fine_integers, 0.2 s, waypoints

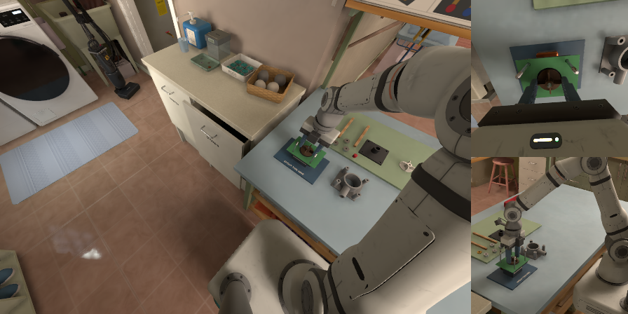R 442 252 88, 0 0 -100, 0 -100 0, 49. Base. Camera -26 198 626, 38 37 -85, 69 -72 0
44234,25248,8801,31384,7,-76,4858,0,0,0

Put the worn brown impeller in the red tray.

44248,25259,9404,31396,6,-48,4191,12,0,1
